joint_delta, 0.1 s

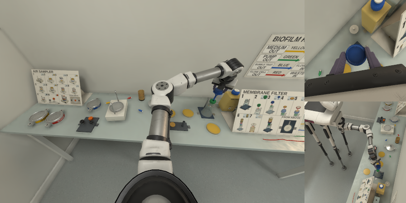R joints -4 97 82 74 104 75 -39, 845 -392 250, 43 -27 -86, -54 -84 -1, 50. Torso joints 629. Base. Camera 253 7 647, 74 6 -67, 8 -100 0

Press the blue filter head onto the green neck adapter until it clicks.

R498493505505506494496490 B500500500
